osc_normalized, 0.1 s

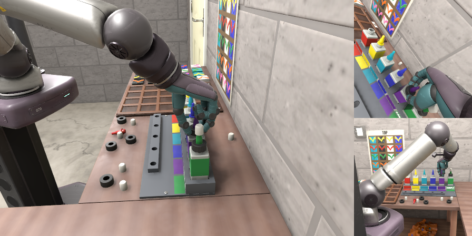R 670 -75 106, 7 -1 -100, 71 71 4, 21, tips 14 30 124, 24 66 125, 6 65 125, -10 40 64, -21 40 58. Base. Camera 797 -510 370, -32 82 -47, 94 34 -4

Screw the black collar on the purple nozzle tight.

[0.000, 0.005, -0.008, 0.002, -0.001, -0.246, 0.88, -0.001, -0.016, 0.005, 0.006, 0.005, -0.002, -0.001, 0.009, -0.001, 0.000, 0.000, -0.011, 0.000, 0.000, 0.000, 0.000, 0.000, 0.000]
